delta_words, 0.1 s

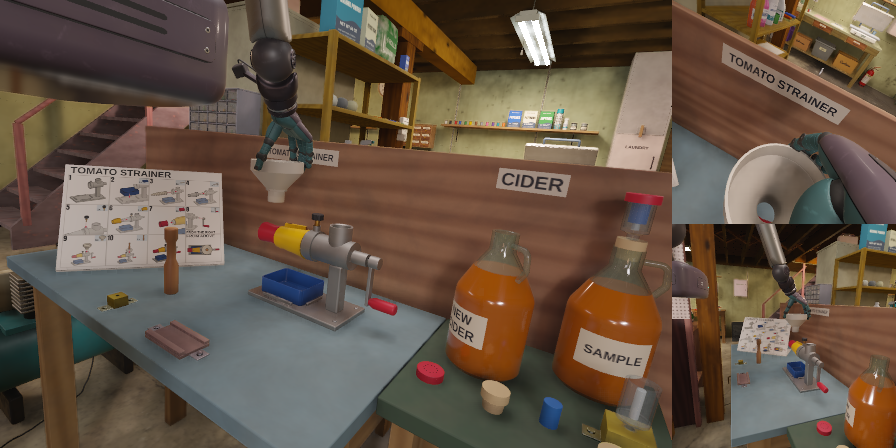R -127 54 820, -23 96 14, 51 0 86, 96, tips 14 -17 121, 22 112 121, 4 110 124, -12 105 121, -28 103 103. Camera 1110, 2 21 98, 100 -9 0

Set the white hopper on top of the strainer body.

R right 56 up 38 near 40 tipaway 0t497510502i499487504m501488502r500497501l500500500
